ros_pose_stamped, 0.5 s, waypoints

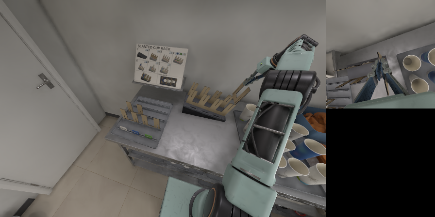R 748 -192 1161, 37 19 -91, 0 -98 -21, 3. Base. Head 17 47. Camera -4 158 1570, 65 20 -73, 29 -96 0
pose: {position: {x: 0.7483, y: -0.1919, z: 1.1615}, orientation: {x: -0.976, y: 0.019, z: -0.189, w: 0.102}}
gripper: {position: 0.0027}
base: {forward: 0.0000, left: 0.0000, turn_left: 0.000}
head: {pan: 0.297, tilt: 0.819}

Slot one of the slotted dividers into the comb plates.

pose: {position: {x: 0.7482, y: -0.1743, z: 1.0800}, orientation: {x: -0.977, y: 0.019, z: -0.189, w: 0.102}}
gripper: {position: 0.0001}
base: {forward: -0.0002, left: 0.0001, turn_left: 0.000}
